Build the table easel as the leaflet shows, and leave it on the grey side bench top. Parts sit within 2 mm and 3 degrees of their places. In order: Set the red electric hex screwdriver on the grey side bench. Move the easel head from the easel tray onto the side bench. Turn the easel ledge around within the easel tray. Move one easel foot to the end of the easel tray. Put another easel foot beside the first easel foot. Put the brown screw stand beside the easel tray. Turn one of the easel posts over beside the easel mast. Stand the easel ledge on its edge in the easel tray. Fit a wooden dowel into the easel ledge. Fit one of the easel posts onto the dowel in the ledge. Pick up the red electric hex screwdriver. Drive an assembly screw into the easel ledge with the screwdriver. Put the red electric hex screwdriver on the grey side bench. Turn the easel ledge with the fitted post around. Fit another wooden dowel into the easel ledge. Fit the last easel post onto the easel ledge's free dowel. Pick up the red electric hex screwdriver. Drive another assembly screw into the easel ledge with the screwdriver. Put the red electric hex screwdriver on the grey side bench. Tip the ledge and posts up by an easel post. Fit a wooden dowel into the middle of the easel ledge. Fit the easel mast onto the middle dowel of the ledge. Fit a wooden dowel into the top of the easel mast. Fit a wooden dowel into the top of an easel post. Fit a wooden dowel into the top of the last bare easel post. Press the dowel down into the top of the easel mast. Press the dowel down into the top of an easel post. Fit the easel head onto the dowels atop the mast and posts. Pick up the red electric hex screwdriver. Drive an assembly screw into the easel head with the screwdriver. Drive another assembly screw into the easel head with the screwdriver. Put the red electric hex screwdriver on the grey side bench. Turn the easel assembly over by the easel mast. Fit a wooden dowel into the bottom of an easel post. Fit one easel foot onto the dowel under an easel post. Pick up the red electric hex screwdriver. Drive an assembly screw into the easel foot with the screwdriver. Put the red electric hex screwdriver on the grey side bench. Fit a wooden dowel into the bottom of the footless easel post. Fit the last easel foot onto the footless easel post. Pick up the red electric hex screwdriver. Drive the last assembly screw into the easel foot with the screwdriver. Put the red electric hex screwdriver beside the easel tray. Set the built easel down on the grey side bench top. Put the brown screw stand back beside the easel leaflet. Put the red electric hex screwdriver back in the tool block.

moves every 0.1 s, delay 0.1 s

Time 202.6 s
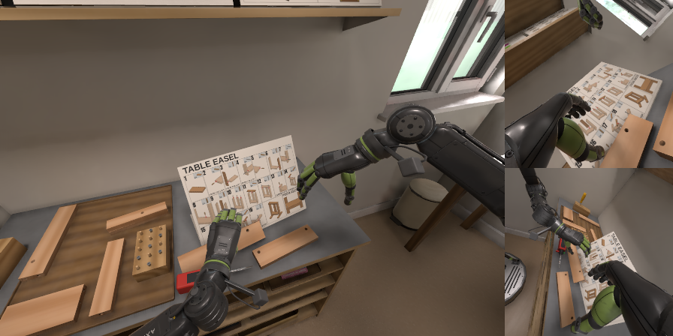C538 R542589334500600500402500522090t515494624i521599626m504599625r488600621l473596607e616570284 L485627337497572569485568429070t515495625i521410626m504411626r487410621l472409609e419628246 E487538

L496510498494484492500
L495509498496484492500
L494508497497484492500e524506496
L493507497498483493500e524505497
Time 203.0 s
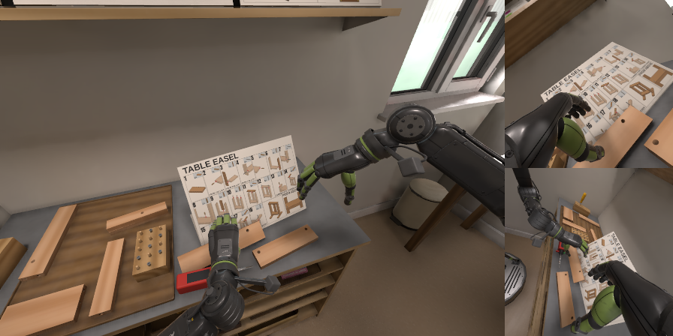C538 R542589334500600500402500522090t515494624i521599626m504599625r488600621l473596607e616570285 L483632337492578562511562423070t515495625i521410626m504411626r487410621l472409609e430632243 E487538

L494505497500484494500e524504497
L495504497500486496500e521502497
L496503497500489497500e516501499
L497502498500493498500
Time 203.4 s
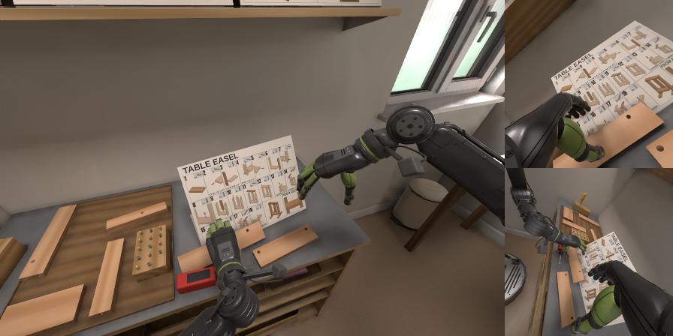C538 R541589334500600500402500522090t515494624i521599626m504599625r488600621l473596607e616570285 L480635336485580558534560427070t515495625i521410626m504411626r487410621l472409609e439633242 E487538

L498500499500497499500
L499499499
hold
L500499499500500500500
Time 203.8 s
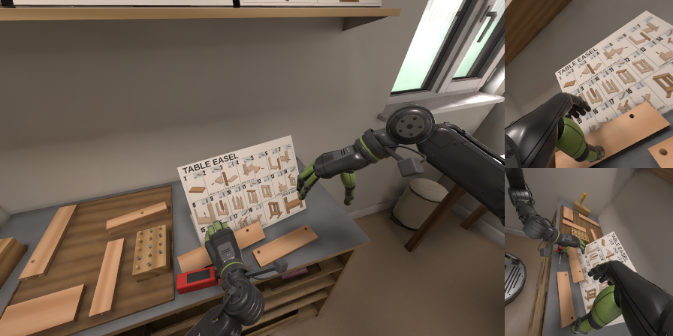C538 R541589334500600500402500522090t515494624i521599626m504599625r488600621l473596607e616570285 L480636336484580558538559429070t515495625i521410626m504411626r487410621l472409609e440633242 E487538

hold
hold
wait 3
L498499499
hold
